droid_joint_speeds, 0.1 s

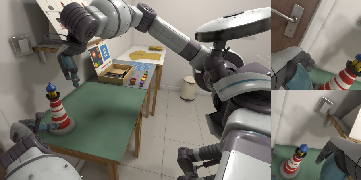R joints 155 6 -97 89 85 -102 110, 734 154 1097, 0 -1 -100, 84 -55 1, 34, tips 21 20 153, 21 95 154, 9 54 93. L joints 122 70 -95 102 108 -17 48, 832 262 921, 15 -85 -50, -99 -17 0, 92, tips 21 -2 153, 30 -114 154, 6 -114 155. Torso joints 284. Base. Camera 358 620 1359, 19 -85 -49, -97 -23 3

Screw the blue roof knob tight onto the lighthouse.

[0.00, -0.01, 0.00, -0.01, 0.00, 0.00, 0.00, 0.71, 0.000, 0.000, 0.000, 0.000, 0.000, 0.000, 0.000, 0.000, 0.000, -0.01, 0.00, 0.01, 0.00, 0.01, 0.00, -0.01, 0.22, 0.000, 0.000, 0.000, 0.000, 0.000, 0.000, 0.000, 0.000, 0.000, 0.000, 0.000, 0.000, 0.00]
